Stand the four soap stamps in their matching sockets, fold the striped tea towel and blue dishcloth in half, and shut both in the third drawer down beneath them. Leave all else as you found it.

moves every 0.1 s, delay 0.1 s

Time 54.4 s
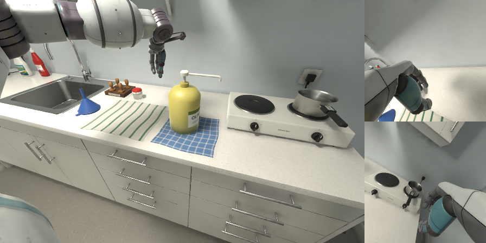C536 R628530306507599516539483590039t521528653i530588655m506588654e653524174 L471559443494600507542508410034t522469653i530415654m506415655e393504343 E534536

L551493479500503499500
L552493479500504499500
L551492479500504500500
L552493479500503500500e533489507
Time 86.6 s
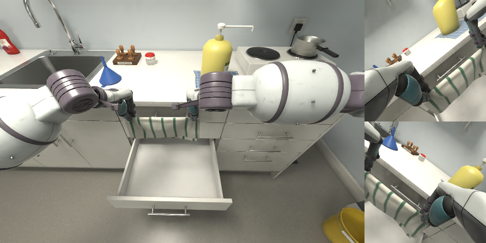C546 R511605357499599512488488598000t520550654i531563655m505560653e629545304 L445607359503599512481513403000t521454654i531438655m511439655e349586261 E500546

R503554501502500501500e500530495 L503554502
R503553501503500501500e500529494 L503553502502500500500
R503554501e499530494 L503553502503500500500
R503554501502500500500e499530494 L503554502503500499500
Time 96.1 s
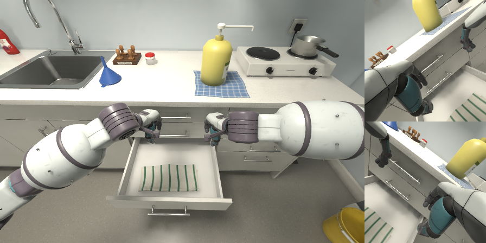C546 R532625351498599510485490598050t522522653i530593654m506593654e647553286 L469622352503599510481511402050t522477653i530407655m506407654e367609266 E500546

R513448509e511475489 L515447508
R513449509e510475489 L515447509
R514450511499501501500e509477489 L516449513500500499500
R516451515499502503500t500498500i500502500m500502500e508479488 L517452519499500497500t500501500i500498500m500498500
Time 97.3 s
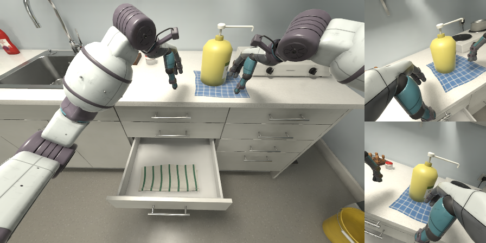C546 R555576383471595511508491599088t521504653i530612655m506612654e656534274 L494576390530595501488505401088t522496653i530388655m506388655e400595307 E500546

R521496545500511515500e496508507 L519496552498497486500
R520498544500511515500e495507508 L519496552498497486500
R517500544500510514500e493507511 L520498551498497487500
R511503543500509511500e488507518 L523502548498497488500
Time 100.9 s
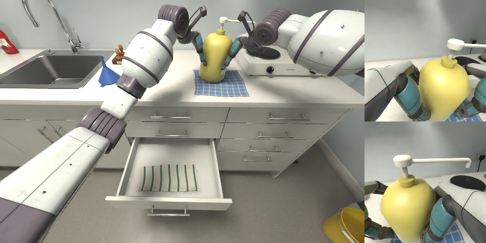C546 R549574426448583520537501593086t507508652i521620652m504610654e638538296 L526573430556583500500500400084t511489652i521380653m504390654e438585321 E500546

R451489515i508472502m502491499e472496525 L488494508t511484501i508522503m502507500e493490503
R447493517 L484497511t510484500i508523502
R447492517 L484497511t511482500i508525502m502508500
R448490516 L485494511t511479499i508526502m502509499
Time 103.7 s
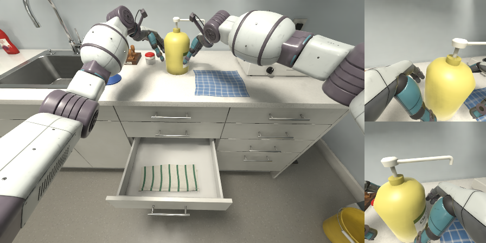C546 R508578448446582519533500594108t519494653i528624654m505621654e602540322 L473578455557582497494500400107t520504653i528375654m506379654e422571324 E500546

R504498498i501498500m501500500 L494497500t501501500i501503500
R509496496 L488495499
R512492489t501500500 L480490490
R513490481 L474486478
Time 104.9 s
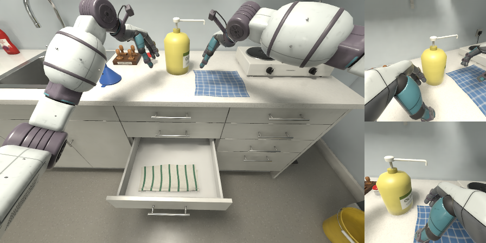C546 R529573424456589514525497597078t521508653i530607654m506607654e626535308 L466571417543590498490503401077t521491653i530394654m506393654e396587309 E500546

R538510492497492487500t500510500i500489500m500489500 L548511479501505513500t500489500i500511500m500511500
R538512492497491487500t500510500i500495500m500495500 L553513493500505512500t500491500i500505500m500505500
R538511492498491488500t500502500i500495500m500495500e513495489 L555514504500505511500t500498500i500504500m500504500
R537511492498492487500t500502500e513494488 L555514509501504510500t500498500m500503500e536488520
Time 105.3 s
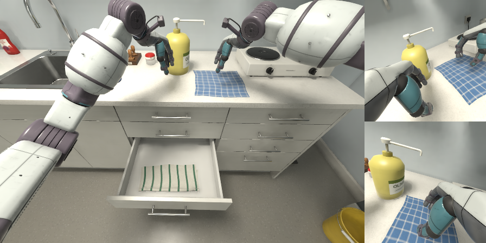C546 R545578420472596506511497599055t521520653i529596654m506596654e632533302 L485576410526597497482502402054t521479653i530405654m506404654e403587312 E500546

R537510491498492487500t500499500i500499500m499500500e512496488 L554514511502504510500i500502500m500501500
R535508492498492488500t500509499i500494500m500498500e510496490 L553511511503504510500t501486498i500509499m500504499
R533514493498493489500t500501500i500499500m500499500e509498491 L553515510502504510500t500499500i500501500m500501500
R528514498498494490500t500504500i500497500 L552516512502503509500t501492499i500505500m500504500
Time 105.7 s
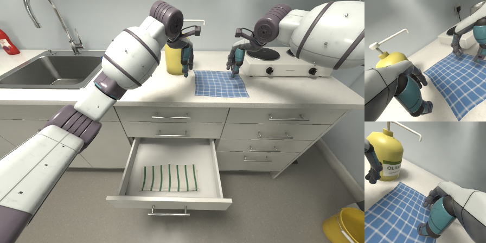C546 R562583416490599502499498600049t521524653i529592655m506594654e638531297 L508582415510599498476500403044t522473652i530410654m506407654e419582320 E500546

R522514503499496492500t500498500i500502500 L542517516503502507500t500506501i500496501m500499501
R514517506499497495500t500499500 L529521517502502505500
R506514507 L515519515
R501509507 L505514511
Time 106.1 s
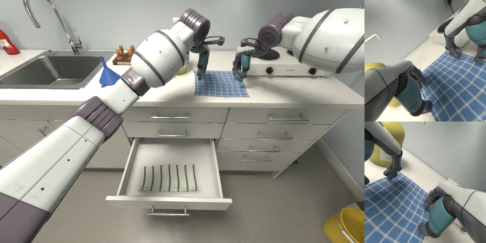C546 R570590417499600500493500600049t521523653i529593655m506593654e639532296 L524590421500600499473499404048t522476653i530408655m506407654e436578325 E500546

R500505504 L499508506501500500500
hold
hold
hold
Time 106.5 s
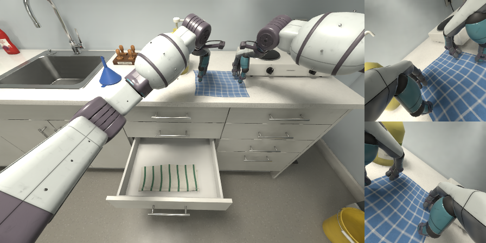C546 R571592419499600500493500600050t521523653i529593655m506593654e638533297 L524593423500600500473500404049t522477653i530407655m506407654e439578325 E500546

R500506500 L500507500
R499513501 L500513500
R499514501500500499500 L500514500
R500510501t500502500i500498500m500499500 L500510500t500498500i500502500m500502500
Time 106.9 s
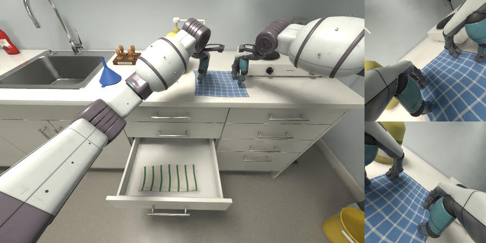C546 R571595419500600500493500600050t521523653i529593655m506593654e638535297 L524596423500600500473500404049t522477653i530407655m506407654e438580324 E500546

R500507500t500505500i500495500m500496500 L500506500t500494500i500505500m500505500
R500505499 L500504500
R500503499t500504500i500495500m500496500 L500503500i500505500m500505500
Rt500504500i500495500m500496500 Lt500496500i500505500m500505500
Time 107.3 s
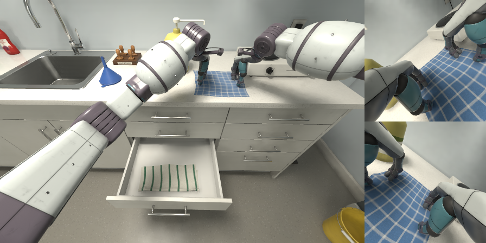C546 R571597419500600500493500600042t521527653i529589655m506590654e638536297 L524599423500600500473500404041t522472653i530411655m506411654e438582324 E500546

Ri500495500m500496500 Li500505500m500505500
Rt500504500i500495500m500496500 L500503501500500500500t500496500i500505500m500505500
Rt500504500i500495500m500496500 Lt500495500i500505500m500505500
Rt500504500i500495500m500496500 Li500505500m500505500
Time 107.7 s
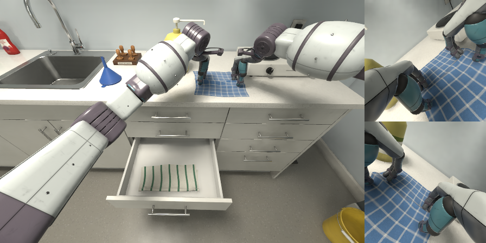C546 R571597419500600500493500600034t521530653i529584655m506585654e638536297 L524598423500600500473500404033t521471653i529417655m506417654e438582324 E500546

Rt500505500i500495500m500496500 Lt500495500i500505500m500505500
Rt500505500i500495500m500496500 L500503501t500494500i500506500m500505500
Rt500505500i500495500m500496500 Lt500494500i500506500m500505500
Rt500505500i500495500m500496500 Lt500494500i500506500m500505500
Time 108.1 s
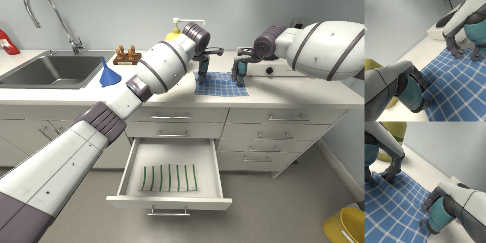C546 R571597419500600500493500600025t521534653i529578655m506580654e638536297 L524598423500600500473500404023t521466654i530423655m506423654e438582324 E500546

Rt500505500i500494500m500496501 Lt500493500i500506500m500505500
Rt500506500i500494500m500496501 Lt500493500i500506500m500505500
Rt500506500i500494500m500495500 Lt500492499i500507499m500505500
Rt500506500i500494500m500494500 Lt500492499i500507499m500505500
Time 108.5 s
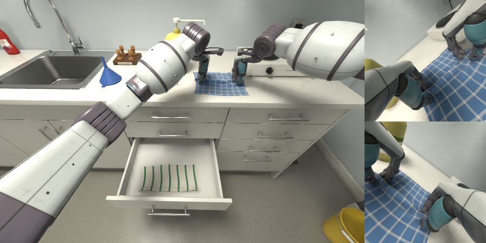C546 R571597419500600500493500600014t521539654i529572655m506575655e638536298 L524598423500600500473500404010t521461654i530430655m506430655e438582324 E500546

Rt500507500i500494500m500494500 L500503501t500492499i500506500m500505500
Rt500507500i500493500m500495500 Li500505500m500505500
Rt500507499i500492498m500494499 Lt500494500i500505499m500505500
Rt500508499i500493498m500494499 Lt500493500m500505500
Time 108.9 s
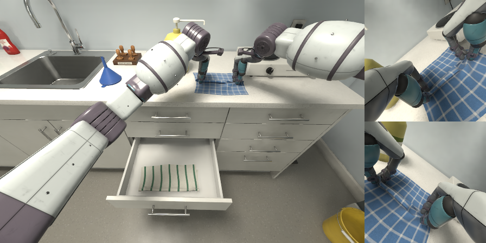C546 R571597419500600500493500600002t521545654i530566656m506569655e638536297 L524598423500600500473500404000t521455654i530436655m506435655e438582324 E500546

R501503501t500507499m500494500 Lt500496499m500501499
Rt500507499m500495500 Lt502482494i499513495m501506497
R501502501t500504499i500499500m500499500 L500502501t504468487i499522491m501511494
Rt501517494i500490496m500495497 Lt505459481i498528487m501515493
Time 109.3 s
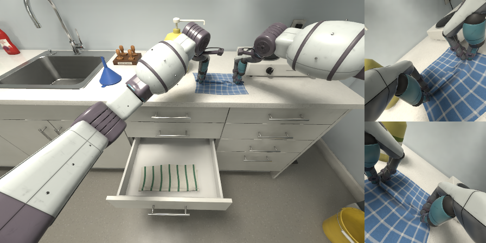C546 R571597419500600500493500600000t522548654i530563655m506564655e638536297 L524598423500600500473500404000t521454654i530436655m506437655e438582324 E500546

R500501500t503531488i499481492m501491495 L499501501
R500500500t505540481i498475488m501487493 L499500500
R499497501t505539481 L501497500m503510494
R498494501e498494502 L503493500
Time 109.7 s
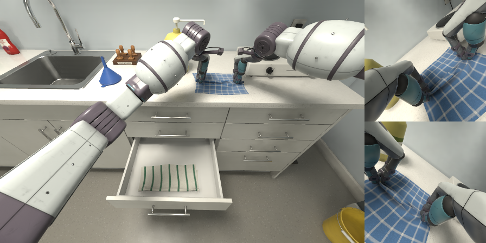C546 R571597419500600500493500600000t521550654i530561654m506564655e638536297 L524598423500600500473500404000t521454654i530438655m504441654e438582323 E500546

R498489500e499493501 L502488500
R499484500e501493498 L501484500
R500481500e501492498 L500480500
R500480500m501487493e500490499 L500480500
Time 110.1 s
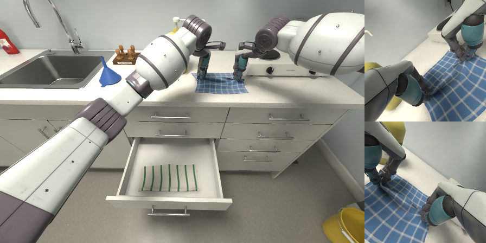C546 R570591419500600500493500600000t521551653i531561655m506564655e637533297 L525592423500600500473500404000t521454654i530438655m504441654e439579324 E500546

R500489499e499496501 L500489499
Re500499500
hold
R500500501 L500501501
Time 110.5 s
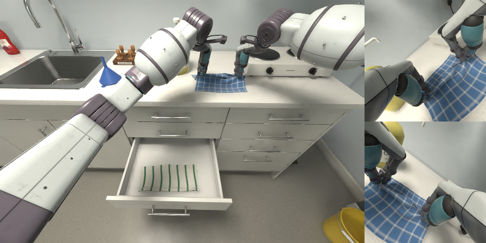C546 R570587419500600500493500600000t521551653i531561655m507564655e637531297 L525588423500600500473500404000t521454654i530438655m504441654e439576326 E500546

hold
hold
hold
hold
hold
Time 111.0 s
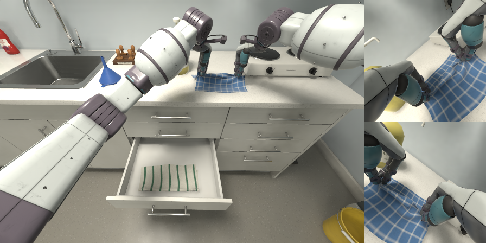C546 R570587419500600500493500600000t521551653i531561655m507564655e637531297 L525588423500600500473500404000t521454654i530438655m504441654e439576325 E500546

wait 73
R500493500 L500493500
R500485500 L500485500
R500471500 L500471500e501482505
R499462499 L499463498e501477507
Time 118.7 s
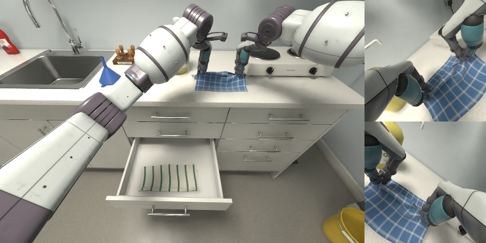C546 R570584419500600500493500600000t521551653i531561655m507564655e637530297 L525585423500600500473500404000t521454654i530438655m504441654e440575326 E500546

R495459494 L495458493e496479505
R490464486500499500500 L491464485
R482475474501499500500e507488491 L482475473501499500500
R475488463501499500500e511491487 L475489462501499500500e459506493
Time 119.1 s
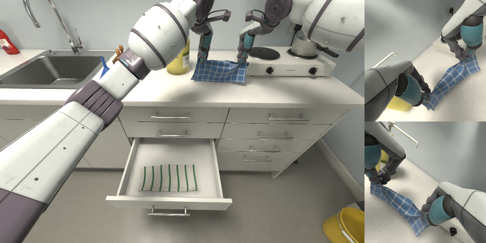C546 R568568416500600501492500600000t521551653i531561655m507564655e637524296 L523569420500600501473501404000t521454654i530438655m504441654e438566328 E500546

R471495457e511495487 L469497456501499500500e450505491
R469497456501499500500e509497489 L468499454500499500500e454508489
R469498456e508497490 L469499454e460513486
R470499456500499501500e506497493 L470500454499499500500e464514485
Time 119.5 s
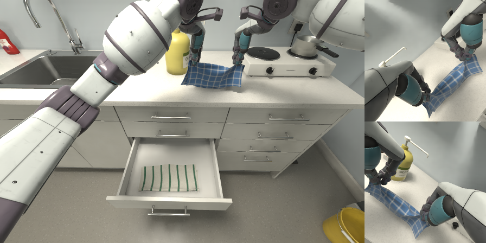C546 R556564399500600503491497600000t521551653i531561655m507564655e642521291 L511565402501600504474504403000t521454654i530438655m504441654e419570324 E500546

R470498456500499501500e504496494 L470499454500499500500e465512484
R470499456500499500500e502496496 L469500454500499500500e465511483
R469501456501499500500e500496499 L469502454
R468505457501499500500e498498502 L469506455499499500500
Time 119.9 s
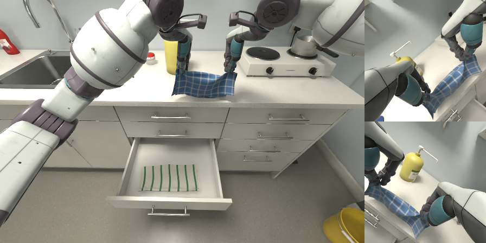C546 R544564380500600505490495599000t521551653i531561655m507564655e644520288 L498565383502600506476506403000t521454654i530438655m504441654e403576317 E500546

R469513460e496502506 L469513458500499500500
R470522463500499500500e494506509 L470524462500499500500
R473533471501499501500e493509510 L473534470500499500500
R476543479501499501500e491515513 L477543478501500500500
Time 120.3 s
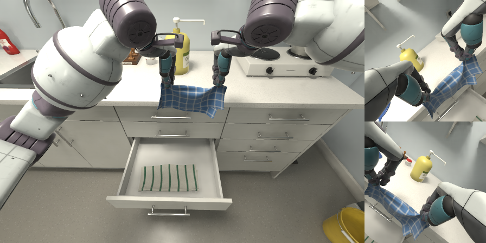C546 R531568363499600508489492599000t521551653i531561655m507564655e643520290 L485570364502600508477509403000t521454654i530438655m504441654e388582306 E500546

R482548488502499500500 L482549487501500499500
R487552494e492524512 L487552494501500499500
R490554498501500500500e493527511 L490554499
R491553501502500501500e492528510 L491553501502500500500
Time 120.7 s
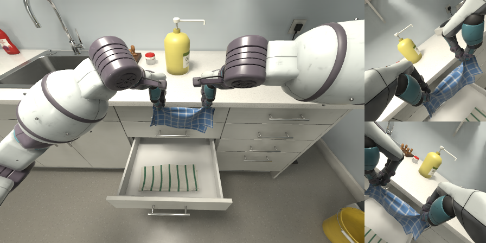C546 R523589356499599510488490599000t521551653i531561655m507564655e639529295 L477590358503599511478511403000t521454654i530438655m504441654e375594290 E500546

R492555502502500501500e492530509 L491554501502500499500
R491553502502500500500e489530510 L492552502502500499500
R491554501502500500500e489531509 L491553502502500499500
R492553501503500500500e490532507 L491553502502500499500
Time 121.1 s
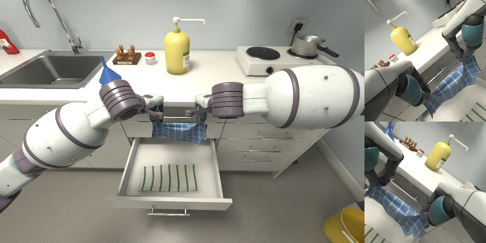C546 R518612357499599512488487598000t521551653i531561655m507564655e635541300 L473613359503599513477513403000t521454654i530438655m504441654e369602277 E500546

R492554501e489533506 L491553502502500499500e495521468
R492554501502500501500e488533505 L492553502503499499500
R491554501503499501500e487533504 L492553502503499499500
R492553502e486534503 L491553502503500499500
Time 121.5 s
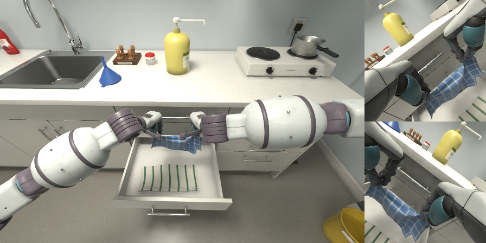C546 R514635358498599515488485598000t521551653i531561655m507564655e630555303 L469636359504599515478516404000t521454654i530438655m504441654e367610264 E500546

R491553502502500500500e485534503 L491553502
R492553501502500500500e486534501 L491553501502500499500
R492552499502500501500e485532500 L492551500
R494549496e486530499 L493548497
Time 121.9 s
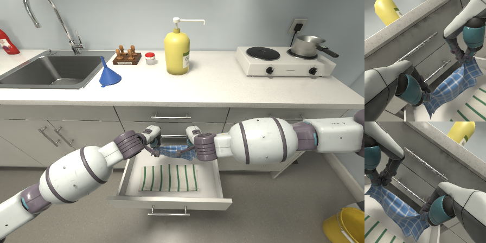C546 R511658359498598518487482598000t521551653i531561655m507564655e623569304 L466659360504598518478518404000t521454654i530438655m504441654e366616254 E500546

R495540491500500500500e489525498 L495540492
R497533485499500500500e493520496 L497534485499500500500
R498526480498500500500e496516495 L498527481498499501500
R500525478496500499500e497514495 L499525478497499501500
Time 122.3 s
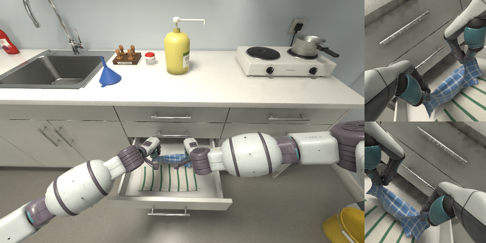C546 R508676355498598518488482598000t521551653i531561655m507564655e618580303 L463677356505598517478518404000t521454654i530438655m504441654e367620247 E500546

R500525477496500499500e497513496 L500524477496500501500
R500525477496500500500e497513496 L500524477496500501500
R500524476496500500500e497513495 L500525477495500501500
R499523477496500499500e496513495 L500524477496500501500
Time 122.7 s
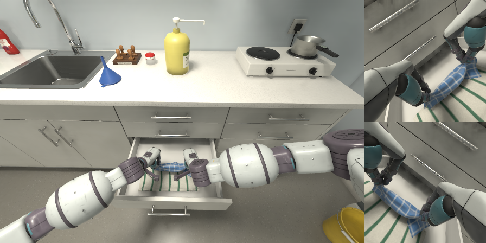C546 R508687345498599512487488598000t521551653i531561655m507564655e617586301 L463688346503599512478513403000t521454654i530438655m504441654e367622241 E500546

R499524477495500499500e496514495 L500524477496500501500
R499524477495500500500e496514495 L500524477496500501500
R500519482497500500500e497510496 L500519482496500501500
R500513488498500500500 L500512488
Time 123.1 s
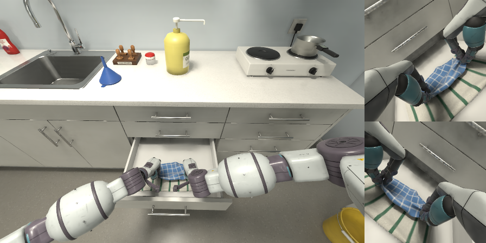C546 R508697334499600505488495599000t521551653i531561655m507564655e615592299 L463699336502600506478506403000t521454654i530438655m504441654e367624236 E500546

R500507493 L500506494
L500503497499500500500
hold
hold
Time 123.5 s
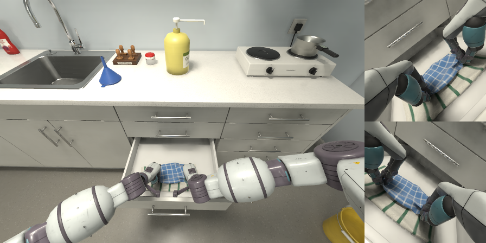C546 R508701331499600504488496599000t521551653i531561655m507564655e615594298 L463702332501600504478504403000t521454654i530438655m504441654e367624235 E500546

hold
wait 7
R500498498t505536482m500488493 L500498498t505460482i498525488
R500497496t503522490i498489495m499497496 L499497496t503474489i499513494m502501497
R500496495t500495498i499510499m499513499 L499496495t501499497i500491500m501485501
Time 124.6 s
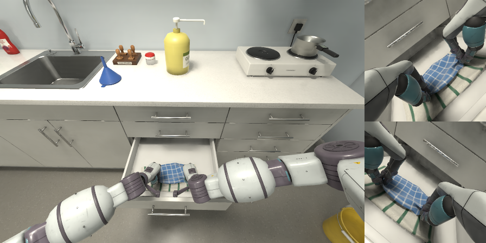C546 R508700330499600503488496599000t521551653i531561655m507564655e615594298 L463702332501600504478504403000t521454654i530438655m504441654e367624235 E500546

R500496495t500482500i500520501m499517500 L500495495t501515499i500480501m500475502
R500496495t501476501i500521500m500518500 L500495495t500519500i499477499m501481500
R500496495t501481502i500517501m500513501 L500495495t500519501i499481499m502484500
R500493496t500492500 L500492496t500507500i499492499m502494499
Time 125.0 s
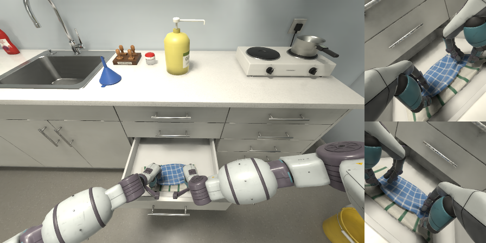C546 R508699328499600504488496599027t521534653i530581655m506581654e616594297 L463700330501600504478504403028t521467653i530418655m505418654e366623233 E500546

R500489498e501494503 L500486499t500501500i500498500
R500479501e503488505 L500475502
R500469504e506483506 L499464504i500501500
R501459506e509477506 L499454504501500500500
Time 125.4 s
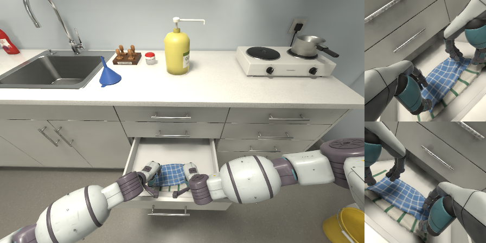C546 R508691328499600504488496599035t521530653i530586655m506586654e617591298 L463691329501600504478504403037t521471653i530413654m506414654e364622234 E500546

R505453508e512473505 L497452499502500500500t500498500
R513452508501500500500e519470500 L492458486505501499500t500495500i500504500m500504500
R522457508502499500500e527470492 L486469471509501497500
R532463508504499500500e534471483 L481481459513501496500t500496500i500504500e463459464
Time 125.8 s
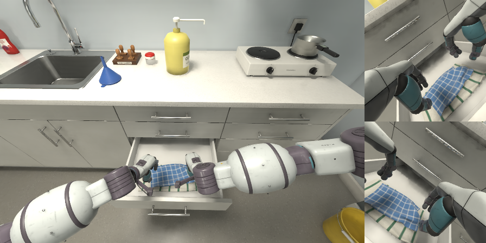C546 R512672331499600505487495599035t521530653i530586655m506586654e624580299 L460672326503599510477510403032t521468653i530415654m506415654e357614234 E500546

R539470507504499500500e538473476 L478491452515501496500t500496500i500504500m499504500e460447467
R540476507504499500500e538475472 L479496452514502496500i500504500e466449469
R539478507504499501500e535477470 L481498454513502496500t500497500i500504500m500504500e475458465
R535481506504499501500e531480470 L481499455513501496500t500496500i500504500m500504500e482465464
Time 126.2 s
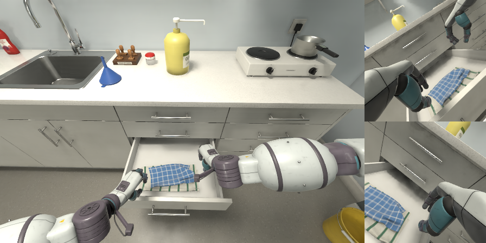C546 R528659335498599511486488598035t521530653i530586655m506586654e639568290 L452667308508595531476532408023t522463653i530420654m505420654e342595220 E500546

R532482506504499500500e527482471 L481499455514501496500i500504500m500504500e485467468
R528485505503499500500e522485474 L482502458513502497500t500496500i500504500m500504500
R520489504 L485511464512502497500t500496500i500504500m500504500
R512494502501500500500 L488522474509501497500t500496500i500504500m500504500
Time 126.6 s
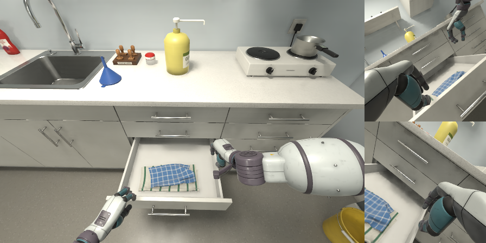C546 R541652337497599517484483597035t521530653i530586655m506586654e651560278 L444667291514587548476550417014t522459653i530425654m506425654e335580207 E500546

R505498501 L493533487505501499500t500496500i500504500m500504500
L497539498502500500500t500496500i500504500m500504500
L500540504t500496500i500505500m500504500
L500534505t499496500i500505500m500504500
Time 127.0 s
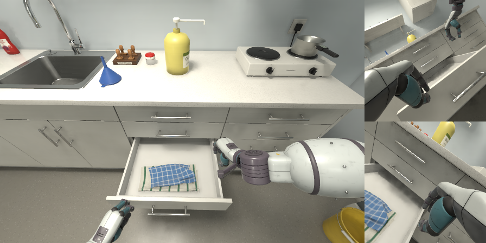C546 R543651337497598517484483597035t521530653i530586655m506586654e654559274 L442680286516582554477557421004t522454653i530430655m506430654e338585200 E500546

L500524504t499496500i500505500m500504500
L500515502t500496500m500504500
Lt501494498i500504498m500502499
Lt502481493i500513495m501505497
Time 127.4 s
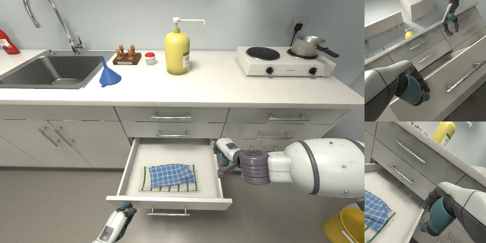C546 R543651338497598517484483597035t521530653i530586655m506586654e653559274 L442690288516583554477556421000t521451653i530434655m506434654e342593198 E500546

Lt503473488i499519492m501508496
L500500500t502482493i499514495m500505498
R498501501t500502500i500495499m500497500 Lt502491496i500508497m500501500
R493505502499500500500t500505500i500493499m500495500 Lt501498499i502503499m500498501
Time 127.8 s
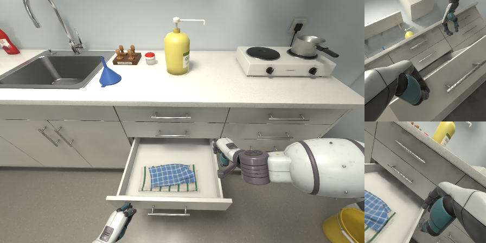C546 R543651338497598517484483597035t521530653i530586655m506586654e653559274 L442690288516583554477556421000t520447652i529435655m506438652e342594198 E500546

R486511503498501500500i500494500m500495500 Lt501501500i501501500m500497502
R475519505497501500500i500496500m500495500e477513528
R465525507496501499500t500503500i500496500m500495500e468518537 Lm500499501
R460530508496501499500t500503500i500495500m500495500e461522539
